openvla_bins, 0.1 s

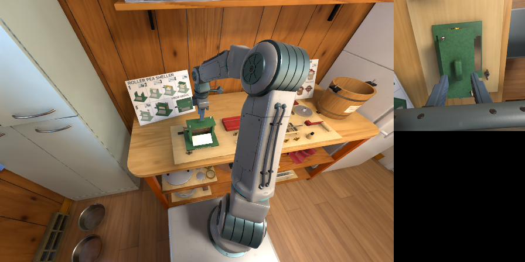R 21 -87 757, 0 66 75, 21 73 -65, 38. Base. Camera 722, 0 -67 -74

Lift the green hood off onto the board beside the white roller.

128 132 133 128 128 128 88 128 128 128
